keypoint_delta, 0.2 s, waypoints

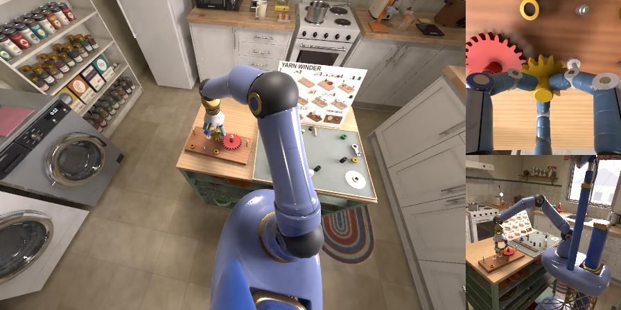R -80 621 484, 2 100 1, -71 1 71, 16, tips 0 -16 131, 14 8 132, -14 8 131. Base. Camera 712, 0 87 50, 100 0 0

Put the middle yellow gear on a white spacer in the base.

R499511499491501511512500490t500515489i479488481m521488482 B500500500
